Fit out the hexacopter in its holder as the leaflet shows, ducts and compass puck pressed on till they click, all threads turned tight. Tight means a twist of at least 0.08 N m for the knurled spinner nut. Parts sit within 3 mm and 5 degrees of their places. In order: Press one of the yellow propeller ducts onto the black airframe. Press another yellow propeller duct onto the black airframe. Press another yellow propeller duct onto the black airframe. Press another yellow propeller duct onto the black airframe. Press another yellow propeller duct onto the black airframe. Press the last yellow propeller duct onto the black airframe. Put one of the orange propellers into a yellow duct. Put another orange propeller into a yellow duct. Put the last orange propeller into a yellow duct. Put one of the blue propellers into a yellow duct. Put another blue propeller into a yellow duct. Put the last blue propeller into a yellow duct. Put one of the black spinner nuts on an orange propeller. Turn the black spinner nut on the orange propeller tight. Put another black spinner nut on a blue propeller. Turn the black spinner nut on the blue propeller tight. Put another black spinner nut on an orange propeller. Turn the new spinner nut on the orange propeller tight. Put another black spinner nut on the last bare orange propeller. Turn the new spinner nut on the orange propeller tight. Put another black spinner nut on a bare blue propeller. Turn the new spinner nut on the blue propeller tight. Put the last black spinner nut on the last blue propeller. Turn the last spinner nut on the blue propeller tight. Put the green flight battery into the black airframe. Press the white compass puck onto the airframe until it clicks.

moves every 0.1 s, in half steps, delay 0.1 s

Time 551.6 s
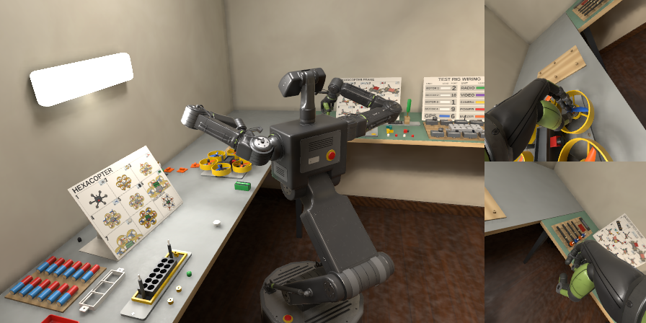C523 R608641727500600500489500599011t517529606i518565608m506544574r490540566l479539559e673623671 L496671688501600506484506401013t515467624i525440626m507439626r490457556l478458550e442594609

L517500507502500502500i500498499m500499499r500502502l500501502e507506520
L503498515r500502503l501502502
L490496512500500500500t500501500i499498500m500499500r500502506l501502505
L483496505
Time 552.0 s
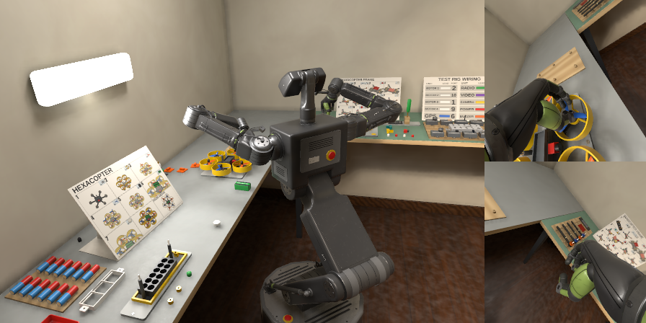C523 R608641727500600500489500599011t517529606i518565608m506544574r490540566l479539559e673622671 L498671691501600506484506402017t516470624i525438625m507438625r490459558l478460552e443596613

L477498502r500500502
L477498506t496496499r500500501
L475498501
L474500489t496493499
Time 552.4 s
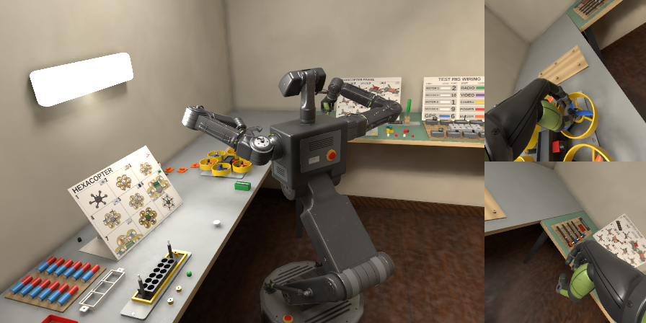C523 R608641727500600500489500599011t517529606i518565608m506544574r490540566l479539559e673622671 L494671691501600506484506402019t515472625i524437626m507438625r490459562l479460556e442596611

L478500476t499497500r500500501l500500501
L485500469t501500500r500500502l500500502
L499500475t501502500
L512498490r500500502l500500502
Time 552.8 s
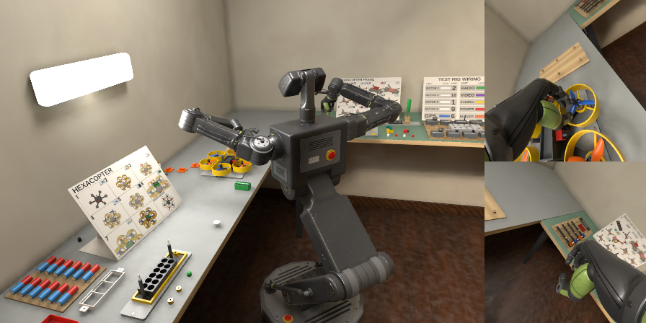C523 R607641727500600500489500599011t517529606i518565608m506544574r490540566l479539559e673622671 L491671686501600507484507402015t514467624i524437626m507438625r490460564l478461557e439597605

L519498495r500500502
L526498491i500502499l501500501
L530498489i501503499
L530498489i501507498
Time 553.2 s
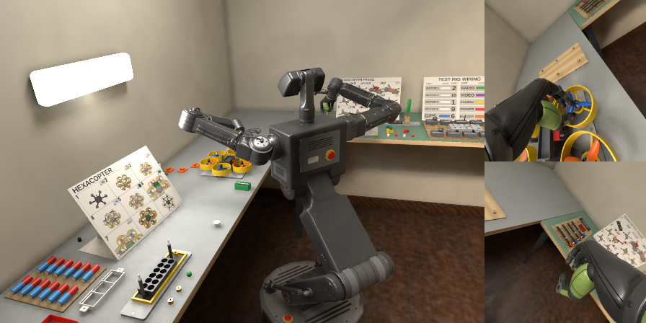C523 R607641728500600500489500599011t517529606i518565608m506544574r490540566l479539559e673622671 L493671686500600507485507401019t514468624i524431627m507438625r490460565l479461559e440597606

L526498491i500510498
L527500489i499508498
L521500496i499503499m500506498
L512498512i500498500m500509497
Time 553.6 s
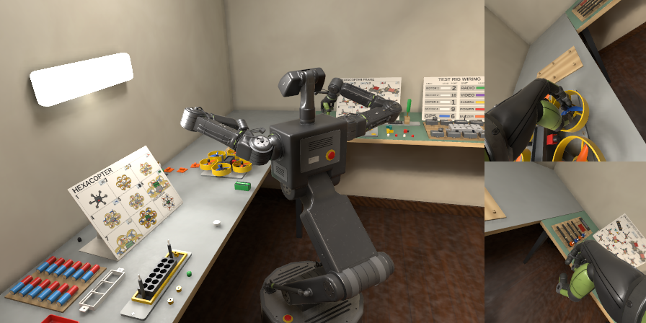C523 R608641727500600500489500599011t517529606i518565608m506544574r490540566l479539559e673622671 L499671686500600507484507401018t514468624i524441624m507431627r490460566l479461559e441597609

L500498524i500497501m499509497
L487498526e510494512
L482498519m500499500
L480496507
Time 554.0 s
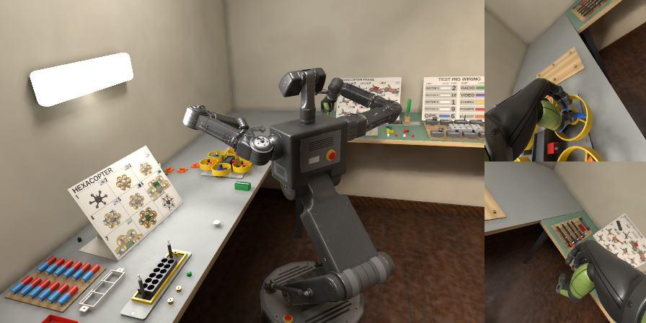C523 R608641727500600500489500599011t517529606i518565608m506544574r490540566l479539559e673623671 L498671691501600506484506402017t516471624i524438625m506440624r490460566l479461559e443596613

L479496502m500498501
L477498506t497496500m500499501
L476498500
L476500489t497493499
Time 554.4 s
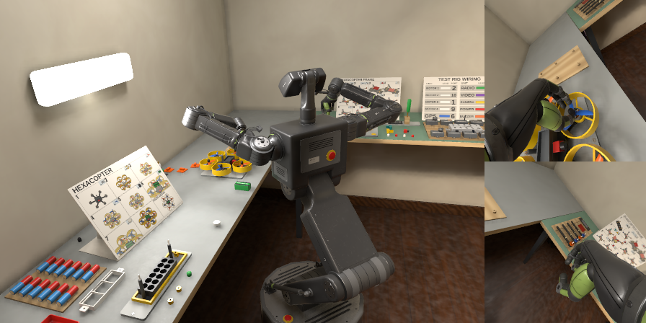C523 R607641727500600500489500599011t517529606i518565608m506544574r490540566l479539559e673623671 L493671691501600506484506402017t515470625i524438625m506438625r490460566l479461559e442596610

L480500476t500498499
L485500469t501500500l500500501
L499500475
L512498488t500501500
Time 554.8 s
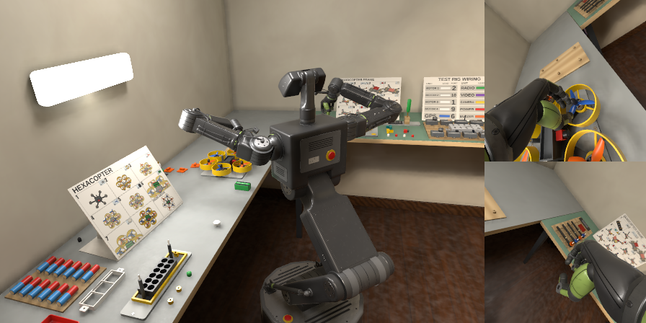C523 R608641727500600500489500599011t517529606i518565608m506544574r490540566l479539559e673623671 L490671687501600506484506401015t515468624i524438625m506438626r490460566l479461559e439597606

L521498494t500501500
L526498493
L530498489
L534498490
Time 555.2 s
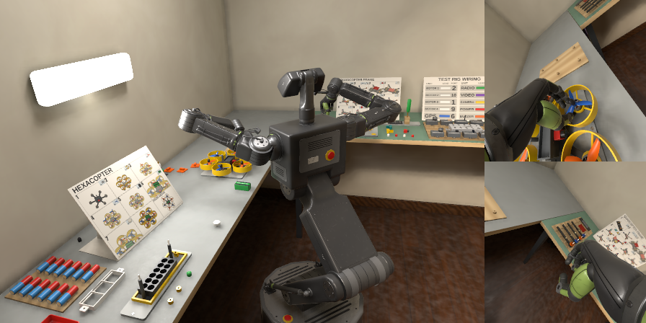C523 R607641728500600500489500599011t517529606i518565608m506544574r490540566l479539559e673623671 L493671686500600507485507401019t515468624i523432626m506438626r490460566l479461560e440597606

L530498489i500509498
L527498489i499508498
L523500496m501505498
L514500513i500500501m501509497e512492521
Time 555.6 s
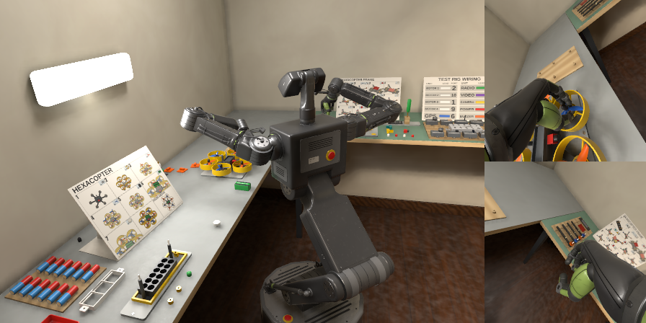C523 R608641727500600500489500599011t517529606i518565608m506544574r490540566l479539559e673623671 L498671686500600507484507401019t515469624i524440625m506431628r490460566l479461560e441597609

L500498524i500498501m500509497
L487496526
L482498519m500499500
L480498507
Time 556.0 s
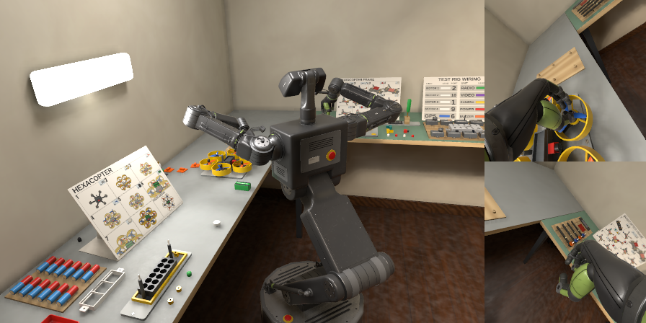C523 R608641727500600500489500599011t517529606i518565608m506544574r490540566l479539559e673622671 L498671691501600506484506402017t517470625i524438626m506440625r490460566l479461560e443596613

L479498502
L477498504t496496499
L476498500
L476498489t497494499
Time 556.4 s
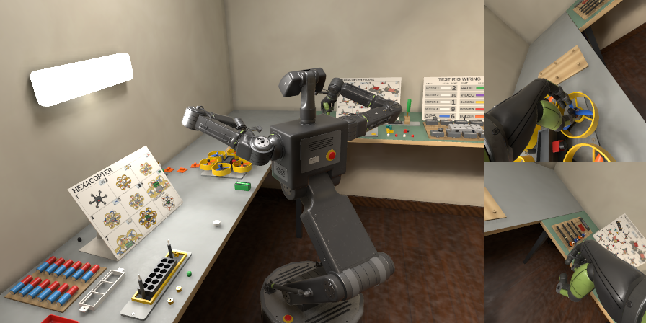C523 R608641727500600500489500599011t517529606i518565608m506544574r490540566l479539559e673622671 L494671691501600506484506402018t515471625i524438626m507438625r490460566l479461560e442596611

L480500478t500498500
L485500471t501500500
L497498475t501501500
L512498488
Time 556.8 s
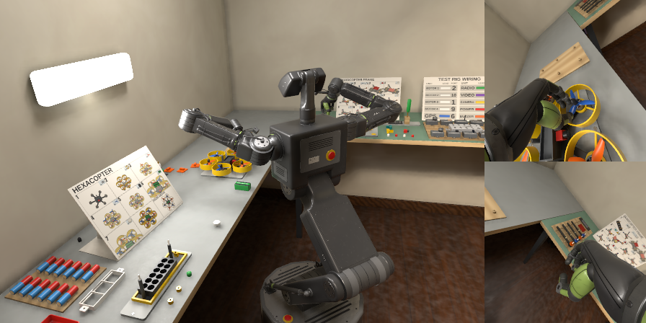C523 R608641727500600500489500599011t517529606i518565608m506544574r490540566l479539559e673622671 L490671687501600506484506401015t515467624i524438626m507438625r490460566l479461560e439597606

L521498494t500501500
L526498493
L530498489
L534498490
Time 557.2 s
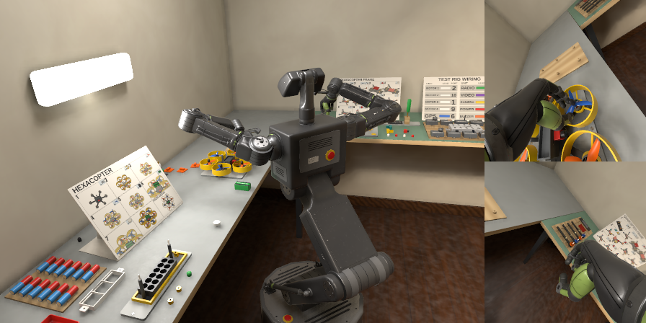C523 R607641728500600500489500599011t517529606i518565608m506544574r490540566l479539559e673622671 L493671687500600507485507401019t515469624i523432627m507438625r490460566l479461560e439597606

L530498489i501509498
L527498489i500508498e510492514
L519500495i500505498
L504498509i499500500m500509497
